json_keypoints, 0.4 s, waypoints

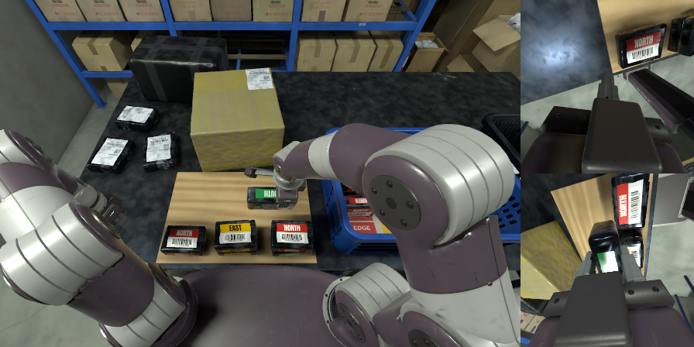R 353 -61 306, 22 1 -98, -98 0 -22, 48. L 317 423 187, 1 -23 -97, -40 -89 21, 0. Base. Head 0 55. Camera 14 2 901, 57 0 -82, 0 -100 0
{"right": {"points": [326.9, -61.9, 423.5, 386.0, -61.2, 313.7, 320.0, -61.1, 299.0]}, "left": {"points": [316.0, 450.7, 303.8, 313.1, 414.1, 189.1, 321.1, 432.0, 185.0]}, "base": [0.0, 0.0, 0.000], "head": [0.002, 0.963]}

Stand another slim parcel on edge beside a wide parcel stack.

{"right": {"points": [334.1, -205.8, 463.9, 395.8, -206.1, 356.3, 335.3, -206.1, 339.8]}, "left": {"points": [315.9, 450.5, 304.0, 312.9, 414.2, 189.2, 320.9, 432.0, 185.1]}}
